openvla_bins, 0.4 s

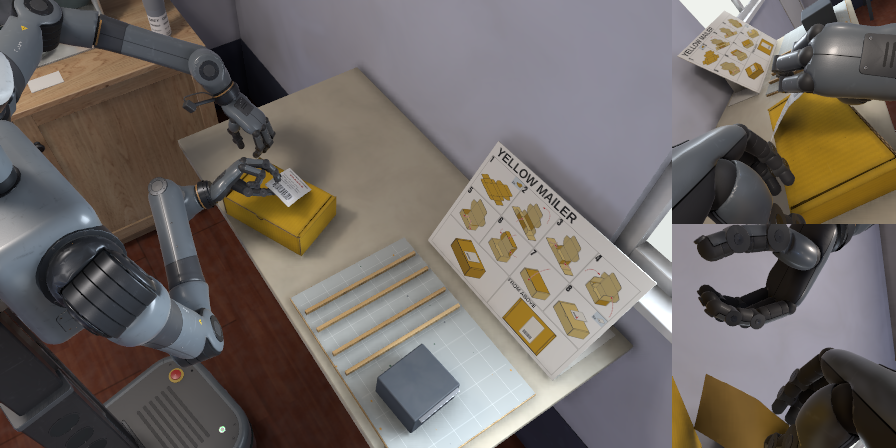R -145 -94 1324, 94 25 22, 31 -88 -36, 19, tips 17 28 124, 25 64 125, 6 63 124, -13 40 66. L -212 -188 1417, -6 56 82, -91 -37 18, 29, tips 17 -24 124, 26 -69 124, 6 -69 124, -15 -69 121. Base. Camera 2019, 0 -59 -81

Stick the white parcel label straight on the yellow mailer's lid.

120 141 147 128 128 128 51 128 129 127 128 128 128 128 128 128 128 128 128 128 128 128 128 128 128 76 128 128 128 128 128 128 128 128 128 128 128 128 128 128 128
